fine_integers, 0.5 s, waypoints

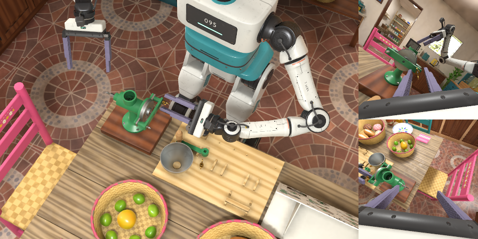R 477 -293 279, 43 25 -87, 44 -90 -5, 128. L 398 -23 166, 10 -99 0, -71 -7 70, 40. Base. Camera 1127 525 1664, -41 -27 -87, -55 84 -1
47689,-29269,27938,-28204,-6304,-7302,12800,39842,-2314,16639,15154,-5490,7045,3997,0,0,0

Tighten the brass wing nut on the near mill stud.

47681,-29250,27940,-28201,-6303,-7298,12800,39732,-2151,19409,15160,-5496,7043,3998,0,3,1
